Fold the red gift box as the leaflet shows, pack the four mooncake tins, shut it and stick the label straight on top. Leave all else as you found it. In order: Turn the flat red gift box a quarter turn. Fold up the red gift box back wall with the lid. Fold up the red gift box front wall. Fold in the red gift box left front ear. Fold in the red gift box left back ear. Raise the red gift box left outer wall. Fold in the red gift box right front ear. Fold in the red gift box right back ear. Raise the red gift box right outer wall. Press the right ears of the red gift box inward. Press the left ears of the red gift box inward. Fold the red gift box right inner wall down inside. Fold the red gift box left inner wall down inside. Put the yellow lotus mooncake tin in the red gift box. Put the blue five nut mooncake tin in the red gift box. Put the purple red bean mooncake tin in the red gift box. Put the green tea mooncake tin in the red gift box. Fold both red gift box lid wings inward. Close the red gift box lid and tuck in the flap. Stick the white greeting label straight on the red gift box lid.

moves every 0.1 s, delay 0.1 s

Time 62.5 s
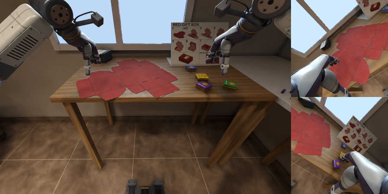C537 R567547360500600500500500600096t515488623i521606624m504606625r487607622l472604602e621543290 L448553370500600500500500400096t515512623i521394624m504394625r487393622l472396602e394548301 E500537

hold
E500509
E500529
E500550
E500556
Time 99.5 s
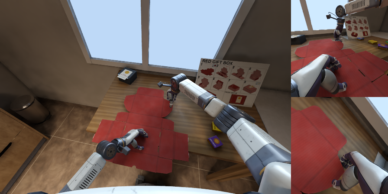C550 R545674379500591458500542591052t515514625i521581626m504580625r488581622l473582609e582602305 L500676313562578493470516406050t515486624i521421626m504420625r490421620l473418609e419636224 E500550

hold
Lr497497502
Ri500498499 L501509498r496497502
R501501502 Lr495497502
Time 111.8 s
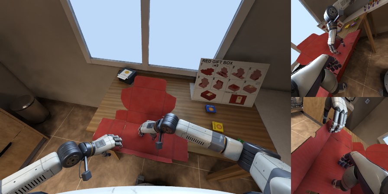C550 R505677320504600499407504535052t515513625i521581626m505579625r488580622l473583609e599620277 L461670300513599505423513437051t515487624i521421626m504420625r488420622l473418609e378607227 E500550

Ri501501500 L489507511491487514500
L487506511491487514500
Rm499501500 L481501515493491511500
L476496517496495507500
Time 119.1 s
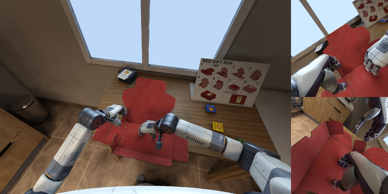C550 R505677320504600499407504535051t515513625i521580625m504580625r488580622l473583609e599620277 L469653336519598503471509405051t515486624i521420625m504420625r488420622l473418609e413634243 E500550

hold
L482501497505506499500
L465501493510511498500
L452501489513515497500
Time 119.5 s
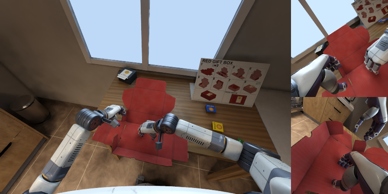C550 R505677320504600499407504535052t515513625i521580625m504580625r488580622l473583609e598620277 L465653335520598506466513407051t515486624i521420625m504420625r488420622l473418609e411634242 E500550

L451501488514516495500
L451501489514516495500e443453473
Ri501499500 L452501490514515496500e450451478
L454501491513514496500e468463480
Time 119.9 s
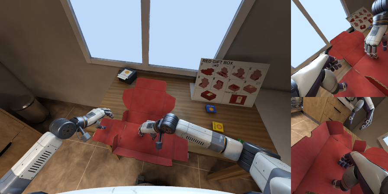C550 R505677320504600499407504535051t515513625i521579625m504580625r488580622l473583609e599620277 L447653331528594519449531420051t515486624i521420625m504420625r488420622l473418609e389619230 E500550

L454502492512514497500e488482480
L454504492513514496500
L455507491513515496500
L465522492511513496500
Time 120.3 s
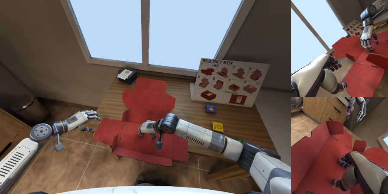C550 R505677320504600499407504535051t515513625i521580625m504580625r488580622l473583609e599620277 L427654327538588529437547439051t515486624i521420625m504420625r488420622l473418609e383612221 E500550

L478540495508509498500
L492555498504505499500
L500558499
L511547498
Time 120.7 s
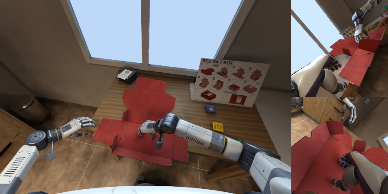C550 R505677320504600499407504535051t515513625i521580625m504580625r488580622l473583609e599620277 L422672326543584533433554448051t515486624i521420625m504420625r488420622l473418609e393622224 E500550

L521532496e515512501
Ri500499501 L526506496499502502500e503501496
L525484497498504503500e490491495
L521465500497507505500
